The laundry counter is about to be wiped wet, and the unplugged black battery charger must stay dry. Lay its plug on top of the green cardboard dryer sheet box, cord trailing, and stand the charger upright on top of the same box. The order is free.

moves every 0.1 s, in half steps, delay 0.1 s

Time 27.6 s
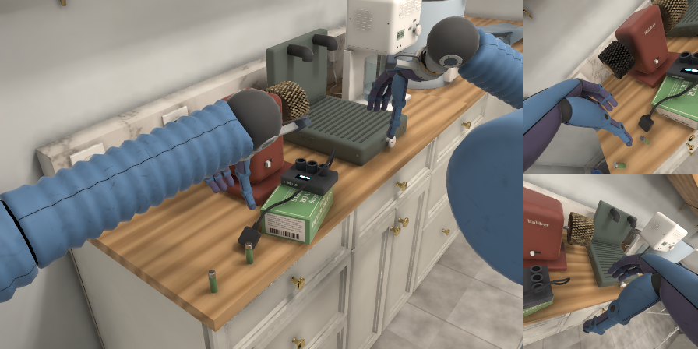C531 R560609481471595508497491600101t515483641i523599642m506600642r490601637e684619461 L484619432506598518564510424059t515498643i523424643m506424642r490423638e410577313

R476516458499534513500 L500520496507488495500t500496501e500514506
R480514463497534514500e526332470 L502522495507488495500t500499500i500502499
R479514465497534514500e509328470 L502526495507488495500t500495501i500504499m500502500
R471520467496530512500e481344480 L502532499505490496500t500499500i500500499m500499500
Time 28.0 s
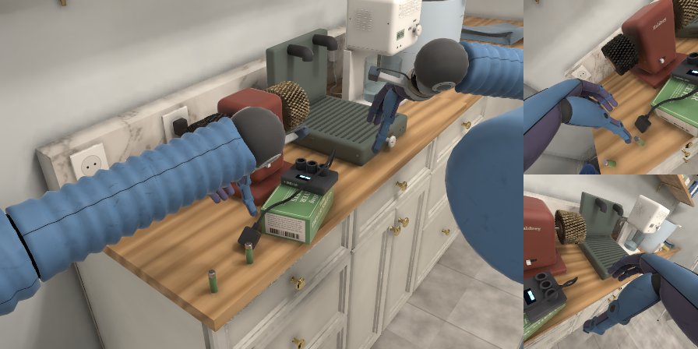C531 R554613473464592516525493597101t515483641i523599642m506600642r490601637e689586456 L484625432508597524572511431052t515493644i523426642m506425642r490423638e410581314

R462528466498526510500e455358490 L503534503505492496500t500497500i500501500m500501500
R455534469498524510500 L504536505505492496500t500501500i500498501m500499500
R449538471498524512500 L505536507506492498500
R450536478498524512500 L504532509506490498500t500501500
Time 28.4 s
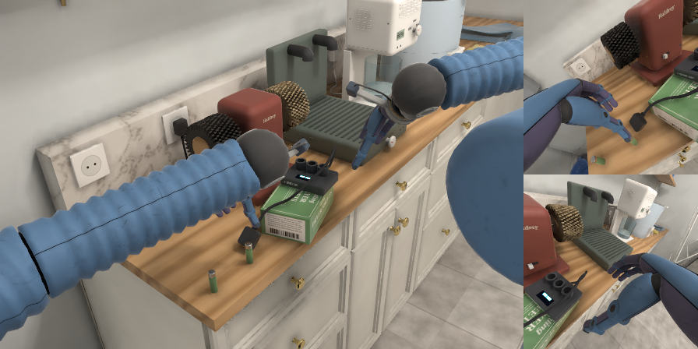C531 R545620468461590521541496591101t515483641i523599642m506600642r490601637e676557455 L485632434509596527576511436053t515493644i523425642m506425642r490423638e410586316

R453536480499524509500 L505532507505490496500
R462528487499520507500e417462525 L505530507505492496500e504524516
R473518492499514507500e443490524 L502524506506494498500
R488508496e470500512 L503512503
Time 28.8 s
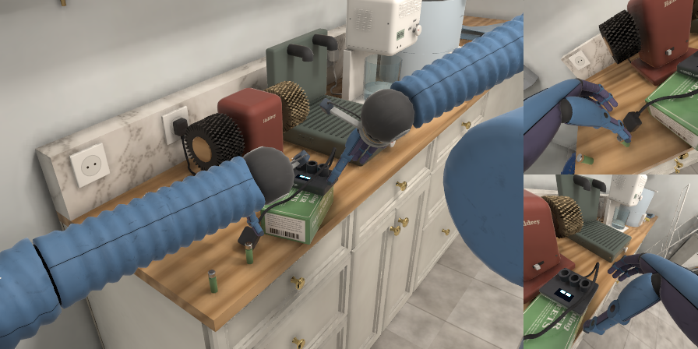C531 R536628466460588526554500584101t515483641i523599642m506600642r490601637e659546459 L485640436510594531580511441054t515494644i523424643m506424642r490423638e410591319

Re488498503
R500496496500500500500 L500496496
hold
hold
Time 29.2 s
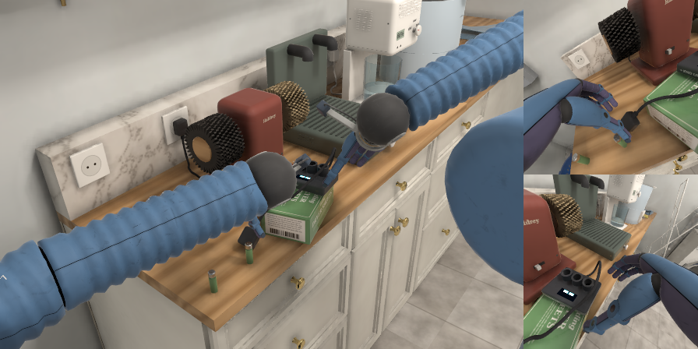C531 R536628466459587526555500584101t515483641i523599642m506600642r490601637e657545459 L486640436509594532580512441054t515494644i523424643m506424642r490423638e410591319

hold
hold
hold
R503496497
hold
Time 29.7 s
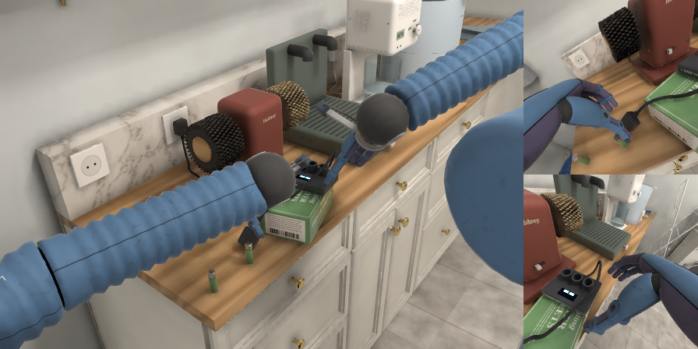C531 R536628466459588526555500584101t515483641i523599642m506600642r490601637e658545459 L486640436510594531580512441054t515494644i523424643m506424642r490423638e410591319

hold
R501496497
hold
R494504502 L500506500
R482516509 L503522507499498498500
R477526512 L505532511
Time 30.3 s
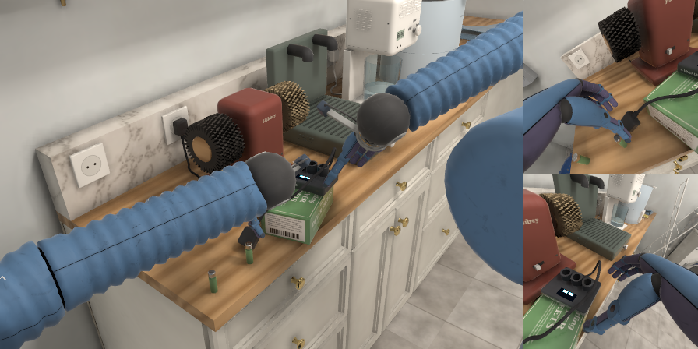C531 R536629467459588526555500584101t515483641i523599642m506600642r490601637e655545460 L486641437510594531580511441054t515494644i523424643m506424642r490423638e411593320

R477530512 L503534512
R480526510 L504530509e507520517
R485522506 L505526507e505512513
R492516501 L504514505e505514511
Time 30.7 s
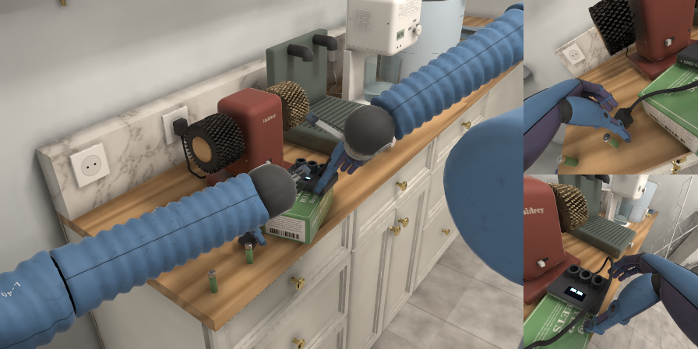C531 R531636470460588526555500584101t515483641i523599642m506600642r490601637e649544462 L487649440510595531581510442054t515494644i523424643m506424642r490423638e411597323

L502504499e502510506
L501500497
hold
Rt500504500i500496500m500497500r500496500 Lt500498500i500504500m500504500r500504500
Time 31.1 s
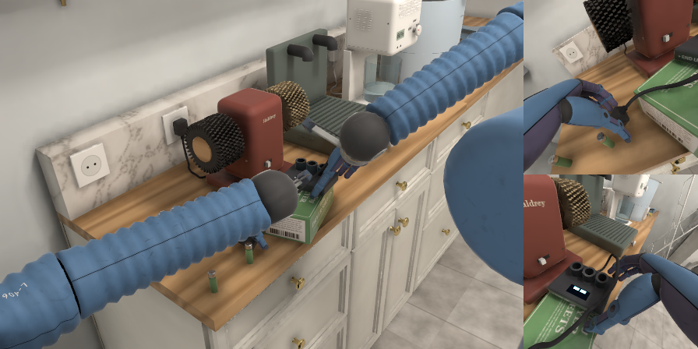C531 R530637470459588526555500584101t515483641i523599642m506600642r490601637e648544463 L487650440510594531581511442054t515494644i523424643m506424642r490423638e412598323

Rt500505503i500492500m500493500r500493500 Lt500494500i500508500m500507500r500507500
Rt500510500i500489500m500490500r500490500 Lt500491501i500511500m500510500r500510500
Rt500511500i500489500m500489500r500490500 Lt500489501i500511500m500511500r500511500
Rt500512499i500489500m500489500r500489500 Lt500499500i500501499m500500499r500507500
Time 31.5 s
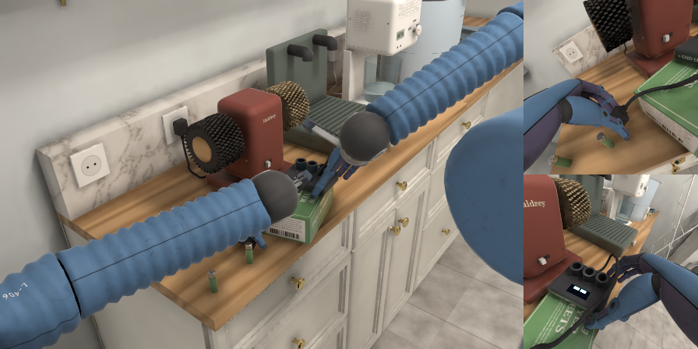C531 R530637470459588526555500584084t515491643i523590642m506592642r490592637e647544463 L487651440510595531581511442042t515489644i523432643m506431643r490432638e412598323

Rt500506500i500499500m500495500r500495500 Lt501493501i499503498m500501498
Rt500502502i500499500m500501500r500495500 Lt501485502i499507497m500502498
Rt501511502i499495500m500499500 Lt501479501i499511497m500505498
Rt500517503i499489500m500495499 Lt501482501m500506498
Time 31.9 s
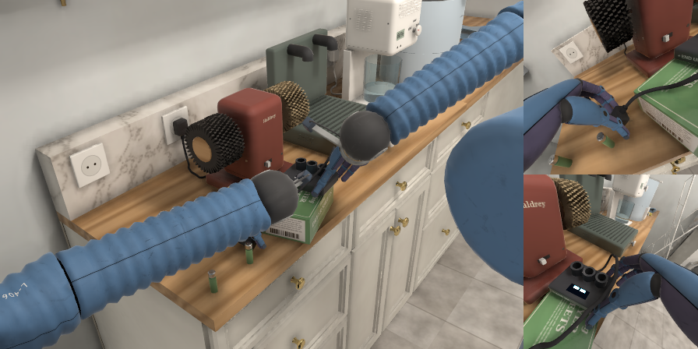C531 R530637470459588526554501584083t515491644i524589642m506589643r490584637e648544463 L487650440510594531581511442039t515486645i523432642m506431642r490437638e412598323

Rt500518500i499487499m500493499 L499496498i498512496m500508497r500501500
Rt500519503i499488499r500499500 Li498513496
hold
Rt500518505
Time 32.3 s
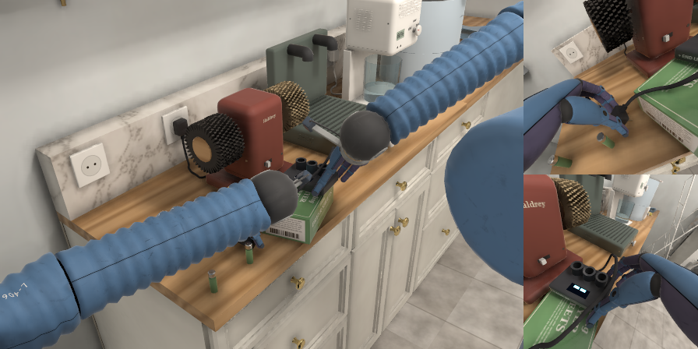C531 R530637470459588526554501584083t515491641i523589642m506589643r490582637e648544463 L487650440510594531581511442037t514484645i523432643m507431642r490437638e412598323

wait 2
R502496499502496499500 L501478497496494502500
R503492503502490499500 L499460498493490503500
R506492504502486499500t500519505 L500448500493488505500
R509492505502480499500 L502446499492486506500e522456528
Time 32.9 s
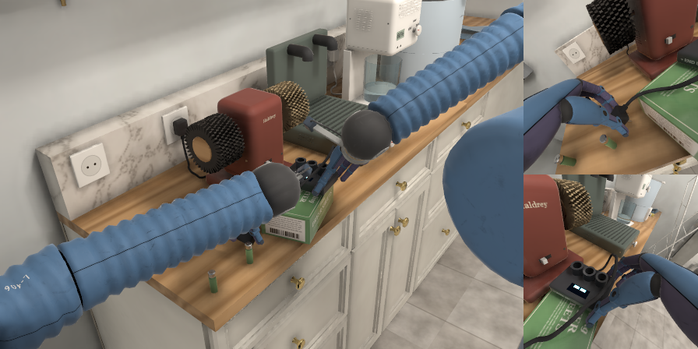C531 R531637471458588524549500587082t515491642i523589642m506589643r490582637e652547463 L486644440507596528584510446037t515484645i523432643m507431642r490438638e414593326

R508494508500472500500 L502444499492486506500
R509494511500466500500 L504444498492486506500
R507494512500464500500 L508452494491486504500
R508494514500464500500 L511458491491486504500e527464530
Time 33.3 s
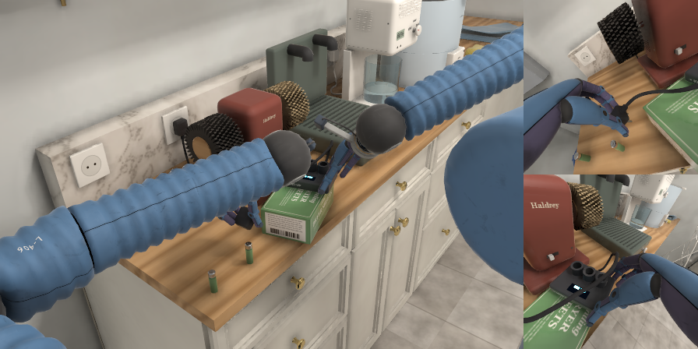C531 R532637472454588514531501595082t515492642i523589642m506589643r490582637e667559462 L487635440501597523588510453037t515484645i523432643m507431642r490438638e418584331

R506496515500462500500 L513470490492486506500
R506496515503462501500 L513478490493488505500e530458525
R504496516503462501500 L513488490493488503500e528454521
R502494514500462500500 L513488490493488503500e528458521
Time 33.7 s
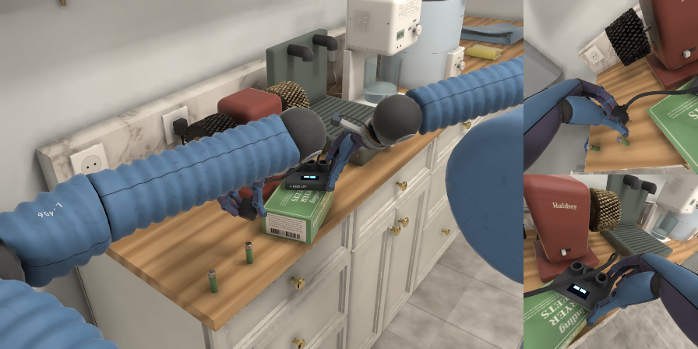C531 R533637476452588500501501600081t516492642i523589642m506589643r490582637e681580461 L490630438496599516592510462037t515484645i523432643m507431642r490438638e424575335

R500494515500462500500 L515488489493490505500e531458522
R500498515501462502500 L517494489493490505500e531464524
R500496515501462502500 L519494488493490505500e533462523
R497498514501462502500 L520496485493488503500e533466523
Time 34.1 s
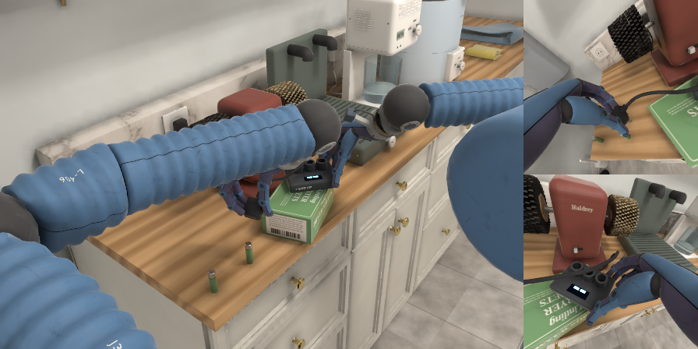C531 R533636479454588486473501596081t516493643i523588642m506589643r490582637e687605460 L493629436491599510594512469037t515484645i523432643m507431642r490438638e430566339

R495496515502462499500t499517503i499487499m500493498 L522492485494488502500e535464522
R495498513502462499500 L520494485493490503500e535468522
R494498511500462500500 L522496485493490503500e536472524
R493498514501464502500 L520494485493488503500t502485500m499507498e538470523
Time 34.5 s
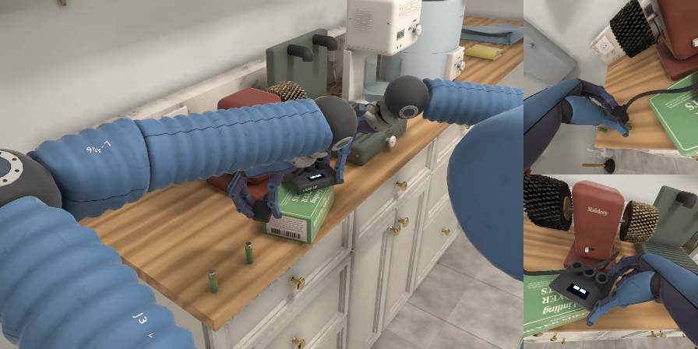C531 R532636481459588475450501587081t516493642i523588642m506589642r490582637e687610460 L497629433489599505596512475037t515484645i523432643m507431642r490438638e436558342

R493496514503466501500 L521494487493488505500e540466523
R493496509503470501500 L523494486493490505500e540470523
R496498506500480500500 L522496485493490503500e539472521
R496500502500488500500 L520496485493490503500e539474521
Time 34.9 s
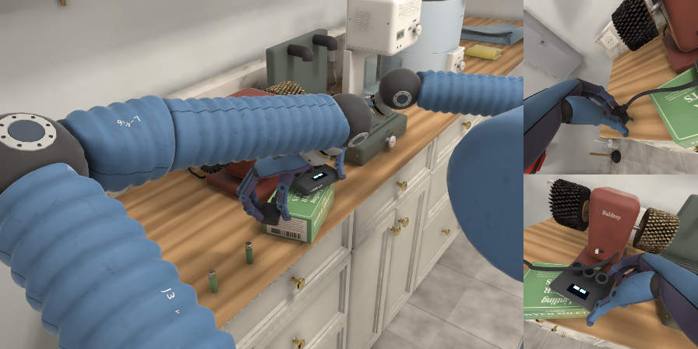C531 R531636483466588466431501573081t516493642i523588642m506589642r490582637e686597460 L501629431486599499597514483038t515484645i523432643m506431642r490438638e444551345

R498502501501490502500t498518504i500488499 L520496485494488502500e535484522
R498502501503492501500 L521494487495488504500e530496525
L520496485493490505500e526504526
L520496485493490503500e528502525
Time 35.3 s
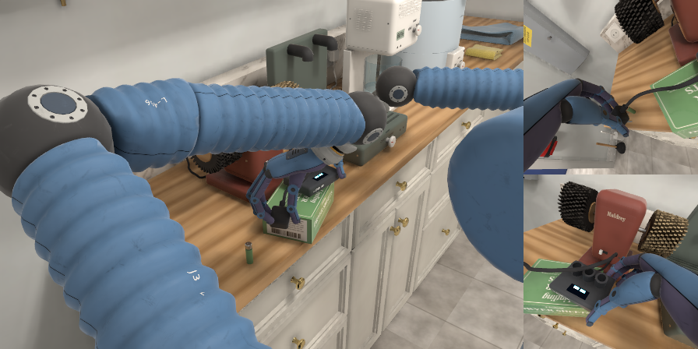C531 R531637484468588464427501568081t516492642i524588642m506589642r490582637e685594460 L505629428483598493598516490038t515484645i523432643m506431642r490438638e449548349

R500502496500500500500 L520496485493488503500
L521496487493488503500
L519494488493490503500e531496522
L515494489494492502500e528490516
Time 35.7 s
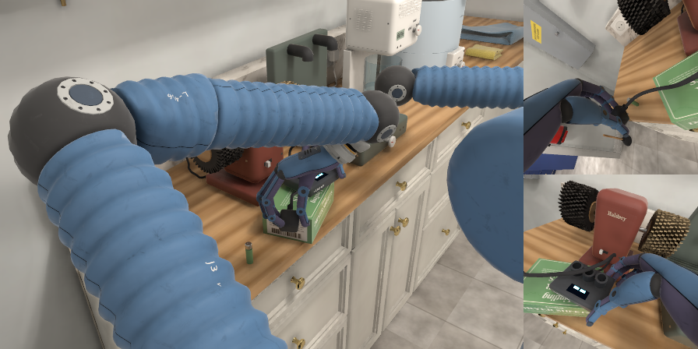C531 R531637484468587463427502568081t516492642i524588642m506589642r490582637e685593460 L510628425482597486598518498038t515484645i523432643m506431642r490438638e454547352

L510496492e522492512
Le513500510
L500496496500500500500
hold
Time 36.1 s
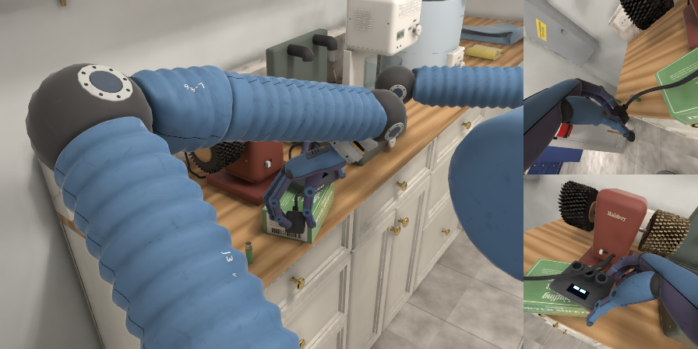C531 R531637484468587463427502568081t516492642i524588642m506589642r490582637e685593460 L511628424481597484598519500038t515484645i523432643m506431642r490438638e456545353

Lt500485500r500499500
hold
R500498494 L497496497
R497492488502504499500 L491496495500504500500
R493488477502508499500 L482494492500508500500
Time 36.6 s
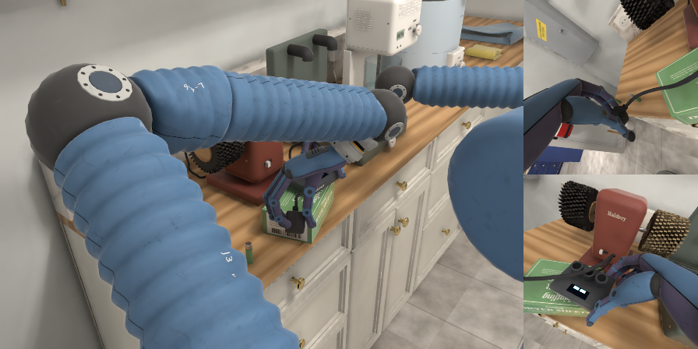C531 R530636484468588464427502569081t514493642i524588642m506589642r490582637e685592460 L510628424481597484598519498038t514485644i523432643m506430642r490437637e456545352

R487488462504510498500 L471490488500512500500
R483490453503510497500t502519504m500492499 L459486484498516501500
R482492451503512497500 L449486482498520501500e481468460
R480494452501512497500e483456501 L444486480497522499500e499436446
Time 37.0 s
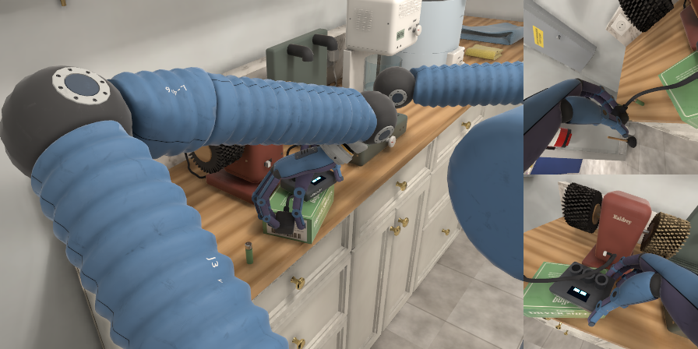C531 R528635477467589467432502573078t513495642i524587642m506589642r490582637e683582460 L503627422480597485598519489038t514485644i523432643m506430642r489437637e450542345

R482494451501512497500e479456502 L442484481496524500500e503430440
R484494455501510497500e477452501 L440484481496524500500e486460445
R483494459501510497500t502516504i499488499 L440484481497522499500e466486449
R486498465502510499500 L445488482497520499500
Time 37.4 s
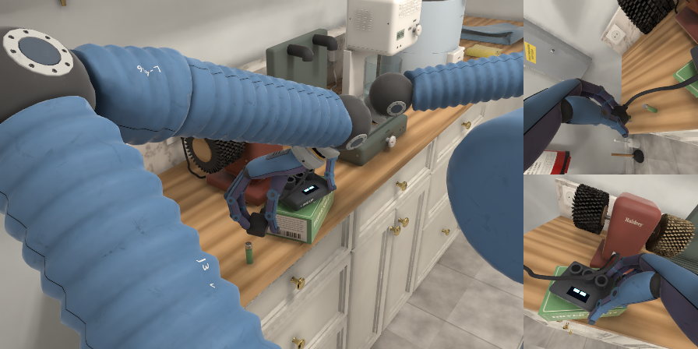C531 R524635468467589470439503579077t514496642i524587642m506588642r490582637e678571460 L491624419477596486594518472038t514485644i523432643m506430642r489437637e447531331

R490504476502506499500 L455488484498518501500
R497510488 L467490488498514501500t502485501m500507498
R502514495500502500500 L479490491500510500500
R503514497 L489494494
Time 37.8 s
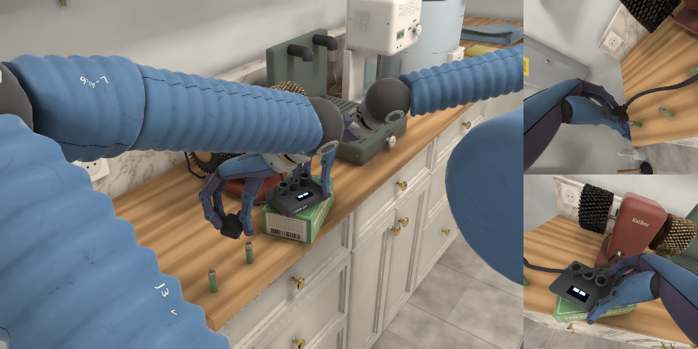C531 R522636464466590472442503581077t517495643i524586642m506588642r490582637e676568460 L481623416476596487590517460038t515484645i523432643m506430642r489437637e441531324

R500512496
hold
Rt496517503 L499496498
hold
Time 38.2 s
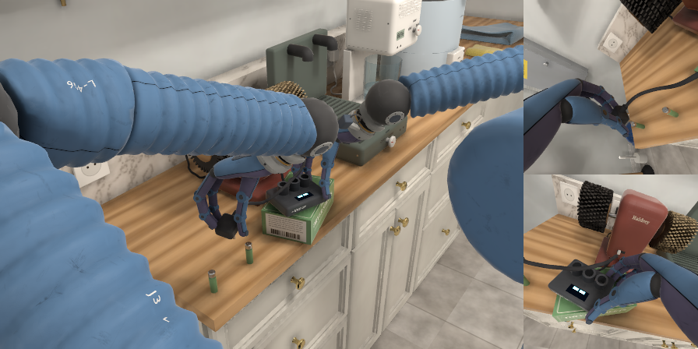C531 R522636464466590471442504581077t518494643i523586642m506587642r490582637e676568460 L481623416476596487590517459038t515484645i523432643m506431642r489437637e440532323

Rt498508504i500495499m500497499
R501508497t501500500i500501500m500501500
Ri500500501m500500501
Rt500501499i500499500m500499500r500501500
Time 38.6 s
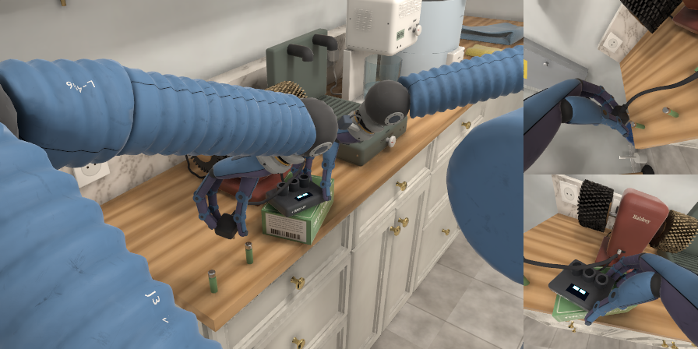C531 R522637464466590472442504582083t519491641i524588643m506589643r490582637e676568460 L481623416476596487590517459038t515484645i523432643m506431642r489437637e440532323

R500500496t499501503i500499500m500500499
Ri500500499m500501500r500502500
Rt498497498i500504500m500505500r500506500
R501500497t497488494i500511500m500511500r500515500
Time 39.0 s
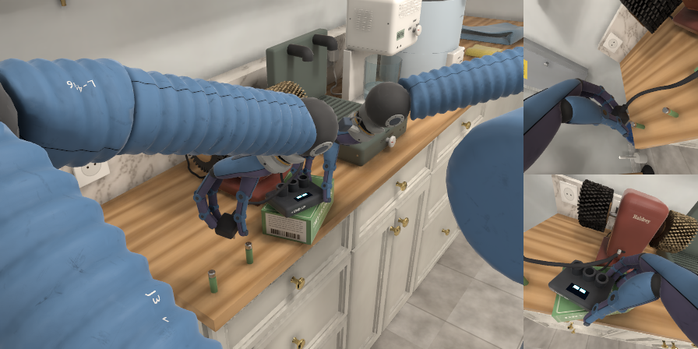C531 R522637464466590473442503582085t518490644i524590642m506590642r490583637e676568460 L481623416476596487590517459038t515484645i523432643m506431642r489437637e440532323

Rt497487495i499513500r500520501
Rt498494500i499508500r499523500
Ri500502500r498518499
Rt500502501i500499500r498512499
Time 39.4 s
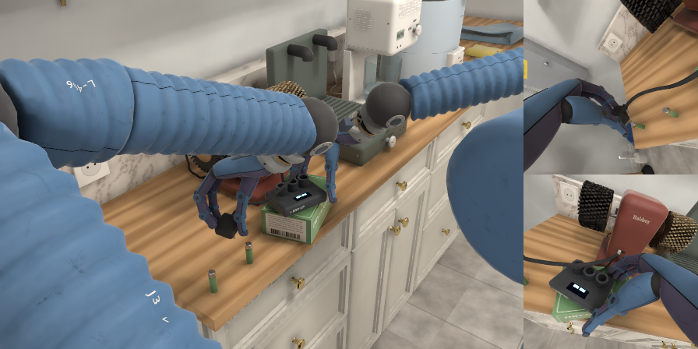C531 R522637464466590473442502582104t515481642i523601642m506600642r490608636e676569460 L481623416476596487590517459038t515484645i523432643m506431642r489437637e440532323

Rt500501500r498505499
Rt500502499i500499500r499501500 Lt500486501i499512497r500501500
Rr499498500
Rr499496501
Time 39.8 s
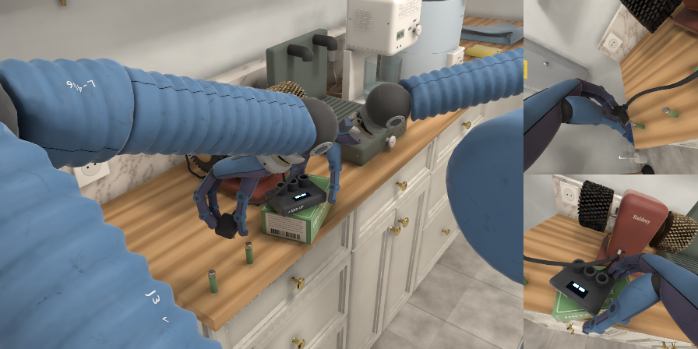C531 R522637464466590473442502582102t515483641i523600642m506600642r490610636e676569460 L481623416476596487590517459038t514484645i523432643m506431642r489438638e440532323

R505492502502498499500t500496500i500504500m500504500r499499501
R516482507505494502500t500493499i500507500m500507500r498502501
R525472509509490505500t500491498i500510500m500510500r500506501
R531472507511488506500r501503500
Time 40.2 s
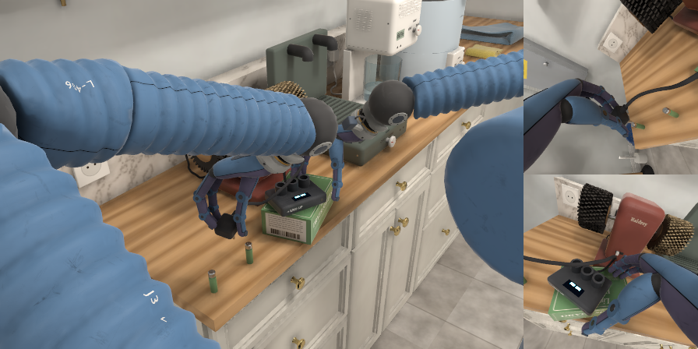C531 R526634466465590475438497579116t515476640i523609642m506608642r489613637e681576459 L481623416476596487590517459038t514484645i523432643m506431642r489438637e440532323

R529476503514486507500t500496499e545630499
R521486498513488505500e525666509
R513496495511488506500e502684510
R510500492509488505500e489668505
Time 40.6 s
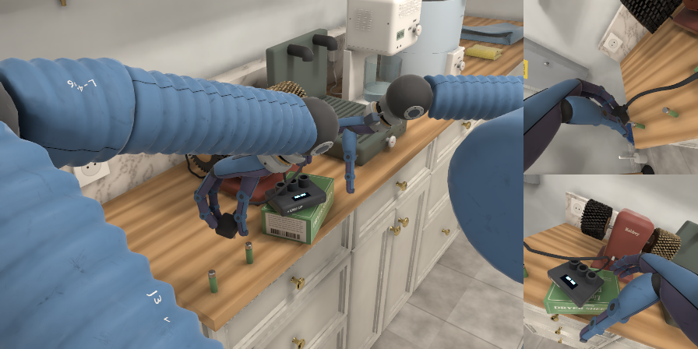C531 R529632467463591480433489573116t515473639i523611642m506611642r490612637e687608460 L481623416476596487590517459038t514484645i523432643m506431642r489438637e440532323

R507494491511488506500e486644497
R516500487516486507500e487648484
R527508482520480511500e496660463
R533508480523476514500e502652447
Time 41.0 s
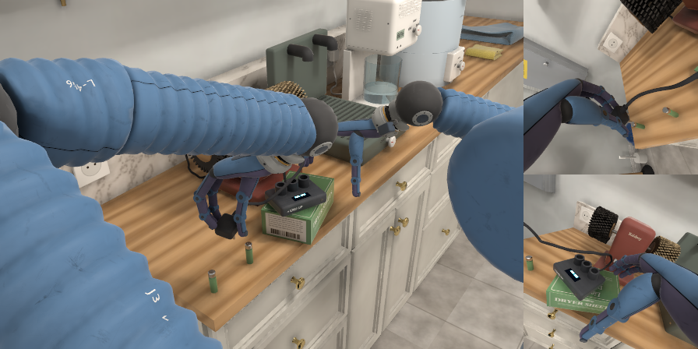C531 R533633464458590486425474561116t515473639i523611642m506611642r490612637e685640457 L481623416476596487590517459038t514484645i523432643m506431642r489438637e440531323

R535510479525476513500
R531508481525476513500
R527508480524476512500
R518508482522476512500
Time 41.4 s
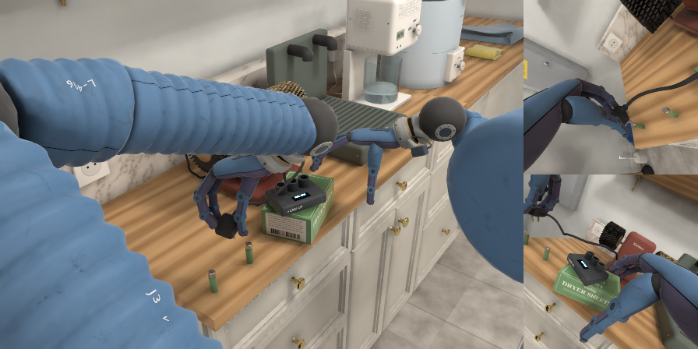C531 R539635461451587494419457540116t515473639i523611642m506611642r490612637e686664444 L481623416476596487590517459038t514484645i523432643m506431642r489438637e440531323

R512508482520478511500
R507510484517482510500
R502512484516484508500
R498510484516484508500 Lt502486501m500506499
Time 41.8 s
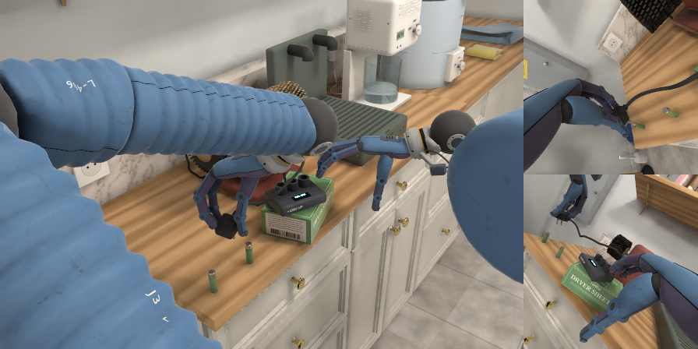C531 R540638459445584499418447523116t515473639i523611642m506611642r490612637e686674436 L481623416476596487590517459038t514484645i523432643m506431642r489438637e440532323

R493512483515484509500
R491512484515484509500
R489512485515484509500
R488508487514486507500
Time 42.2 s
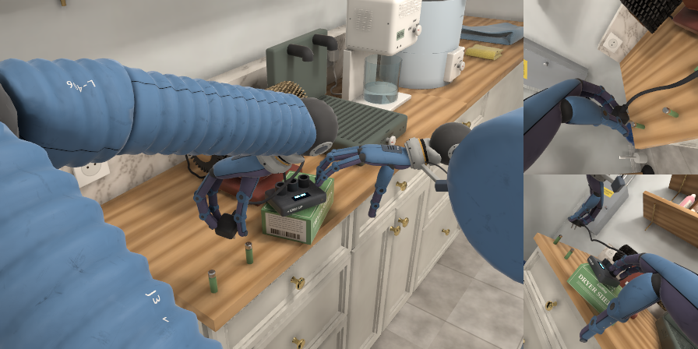C531 R538641456441580501420441509116t515473639i523611642m506611642r490612637e686680432 L481623416476596487590517459037t515484645i523432643m506431643r489438637e440532323

R491506489510490504500
R494502492505494502500
hold
hold
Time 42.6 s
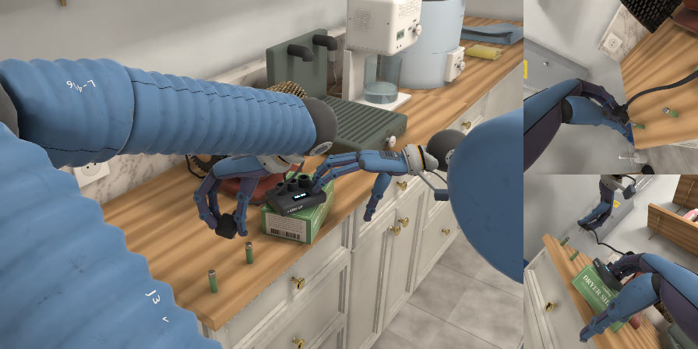C531 R537642455439579501421439502116t515473639i523611642m506611642r490612637e685682431 L481623416476596487590517459037t515484645i523432643m506431643r489438637e440532323

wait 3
R498496496
hold
hold
R501504497 L506492515500508500500
R502510499 L513488536497514499500
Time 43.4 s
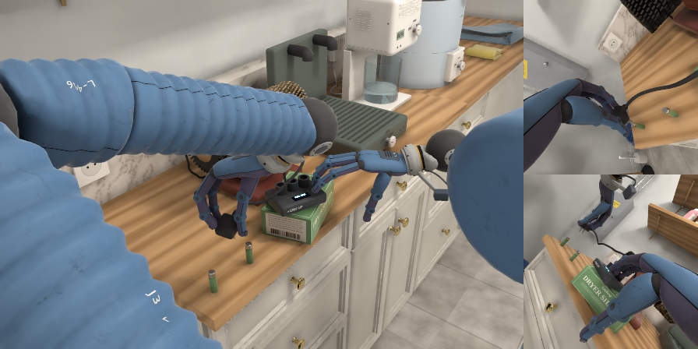C531 R537642455439579501421439502116t515473639i523611642m506611642r490612637e685682431 L481622417475596487589517457037t515484645i523432643m506431643r489438637e440532324

R502510499 L519486557497520497500e519508535
R502508499 L524484568497524497500
R501504497 L525484572497526497500
L525484572497526497500
